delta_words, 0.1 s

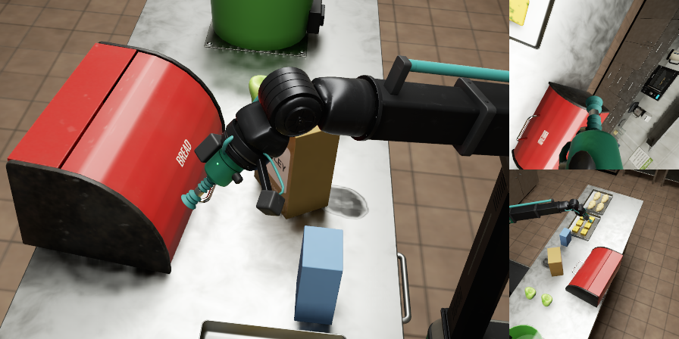R -50 646 679, -63 76 -15, -56 -58 -60, 40. Camera 911, 4 65 76, 100 -6 0

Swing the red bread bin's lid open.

R right 6 down 36 away 43 tipnear 4 cw 7 tipleft 5
